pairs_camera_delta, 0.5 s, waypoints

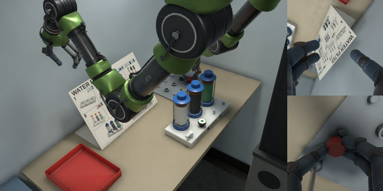R 264 -103 1656, 0 74 67, -100 6 -6, 20, tips 0 -18 144, 12 19 146, -12 19 146. L -275 -120 1044, 17 66 73, -95 -7 29, 49, tips 0 34 146, 12 -33 146, -12 -32 147. Base. Camera 1774, -6 -80 -60

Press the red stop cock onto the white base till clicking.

R: position x=-1 y=-12 z=-9 grip=-16 thumb thumb_x=+0 thumb_y=+29 thumb_z=-15 index index_x=+0 index_y=-23 index_z=-10 middle middle_x=+0 middle_y=-25 middle_z=-11 | L: position x=+0 y=+0 z=+0 grip=+1 thumb thumb_x=+0 thumb_y=+0 thumb_z=+0 index index_x=+0 index_y=+0 index_z=+0 middle middle_x=+0 middle_y=+0 middle_z=+0 | base forward=+0 left=+0 turn_left=+0.0
